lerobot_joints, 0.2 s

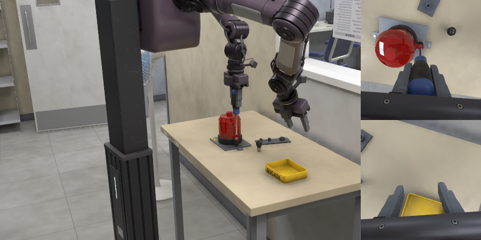R joints 53 71 -101 115 -16 -34 -89, 426 -249 944, 49 13 -86, 25 -97 0, 55. L joints 92 14 -126 103 -55 -5 -8, 380 50 971, -1 0 -100, -7 -100 0, 29. Torso joints 921. Base. Camera -651 -1378 1476, 45 84 -31, 87 -49 -5
{"right_j1.pos": 53.1, "right_j2.pos": 71.3, "right_j3.pos": -100.6, "right_j4.pos": 114.9, "right_j5.pos": -15.5, "right_j6.pos": -34.0, "right_j7.pos": -88.7, "right_grip.pos": 50, "left_j1.pos": 92.1, "left_j2.pos": 14.4, "left_j3.pos": -125.9, "left_j4.pos": 102.8, "left_j5.pos": -54.9, "left_j6.pos": -5.1, "left_j7.pos": -8.2, "left_grip.pos": 26, "t1.pos": 920.6, "forward.pos": 0.0, "left.pos": 0.0, "turn_left.pos": 0.0}

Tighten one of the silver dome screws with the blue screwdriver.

{"right_j1.pos": 53.3, "right_j2.pos": 71.2, "right_j3.pos": -100.9, "right_j4.pos": 114.8, "right_j5.pos": -15.5, "right_j6.pos": -34.0, "right_j7.pos": -88.7, "right_grip.pos": 50, "left_j1.pos": 91.6, "left_j2.pos": 14.5, "left_j3.pos": -126.0, "left_j4.pos": 102.8, "left_j5.pos": -54.6, "left_j6.pos": -6.0, "left_j7.pos": -24.8, "left_grip.pos": 0, "t1.pos": 921.0, "forward.pos": 0.0, "left.pos": 0.0, "turn_left.pos": 0.0}
